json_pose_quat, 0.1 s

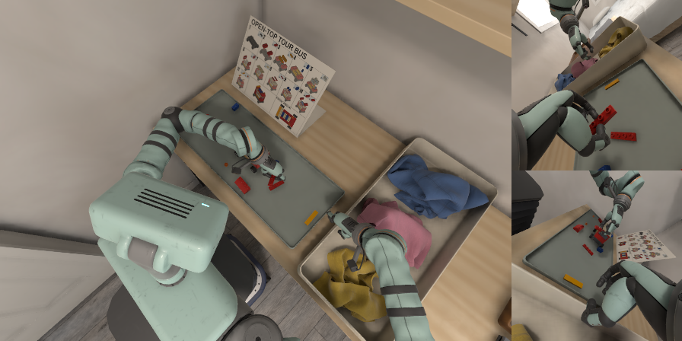R 476 -201 118, 1 3 -100, 24 97 3, 15, tips 14 20 90, 14 58 92, 5 37 63. L 458 54 109, 1 -2 -100, -42 91 -3, 5, tips 15 -26 90, 15 -50 91, 5 -38 53. Base. Camera 227 -146 897, 24 31 -92, 72 -69 -4
{"right": {"position": [0.476, -0.201, 0.118], "rotation": [0.002, 0.119, 0.993, 0.015], "gripper": 0.015, "thumb": [0.014, 0.020, 0.090], "index": [0.014, 0.058, 0.092], "middle": [0.005, 0.037, 0.063]}, "left": {"position": [0.458, 0.054, 0.109], "rotation": [0.002, -0.216, 0.976, -0.012], "gripper": 0.005, "thumb": [0.015, -0.026, 0.090], "index": [0.015, -0.050, 0.091], "middle": [0.005, -0.038, 0.053]}, "base": [0.000, 0.000, 0.000]}

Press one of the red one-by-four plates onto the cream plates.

{"right": {"position": [0.476, -0.202, 0.118], "gripper": 0.014, "thumb": [0.014, 0.021, 0.091], "middle": [0.005, 0.036, 0.063]}, "left": {"position": [0.467, 0.076, 0.113], "rotation": [0.003, -0.292, 0.956, -0.012], "gripper": 0.000, "thumb": [0.016, -0.033, 0.087], "index": [0.016, -0.044, 0.088], "middle": [0.005, -0.038, 0.052]}}
